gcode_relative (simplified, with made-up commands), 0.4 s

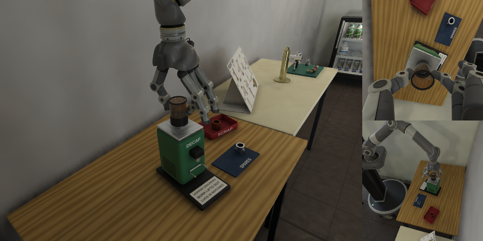R 667 -227 252, 0 0 -100, -99 11 0, 43, tips 0 -34 176, 30 94 176, 0 32 178, -30 94 176. Camera 420 292 544, 36 -78 -51, -92 -39 -6

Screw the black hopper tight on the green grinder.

G91 G1 X0.8 Y-0.4 Z-0.4 A-0.1 B0.0 C0.3 S53.7
M100 (thumb) 0.0 -11.8 1.4
M100 (middle) 0.0 14.6 2.3
